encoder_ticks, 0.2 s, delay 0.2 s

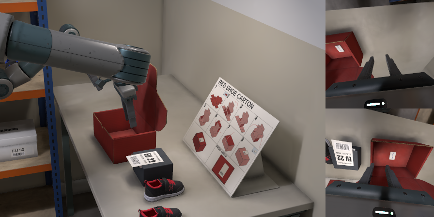R joints 75 26 -99 95 63 -71 88, 643 -92 151, 21 4 -98, 21 97 8, 44. L joints 25 10 -7 103 14 -101 2, 675 243 171, 42 -7 -91, 16 99 0, 44. Torso joints 890. Base. Camera -130 -1405 898, 52 75 -42, 83 -56 3
2899,2348,924,3134,2761,1245,3048,44,2329,2161,1967,3224,2207,899,2068,44,890,0,0,2048

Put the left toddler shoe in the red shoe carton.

2864,2553,940,3192,2814,1369,2874,43,2329,2161,1967,3224,2206,899,2069,44,890,0,0,2048
